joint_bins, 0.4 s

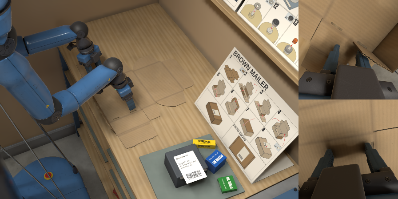R joints -26 7 81 -5 -76 23, 488 -38 17, 23 1 -97, 6 -100 0, 74. L joints -4 -7 101 10 -84 -59, 422 153 39, 16 -18 -97, -89 -46 -6, 40. Torso joints 831. Base. Camera 95 -1051 1255, 29 59 -75, 90 -43 1

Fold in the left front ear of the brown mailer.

128 128 128 128 128 128 201 108 130 125 130 124 221 109 128 128 128 128
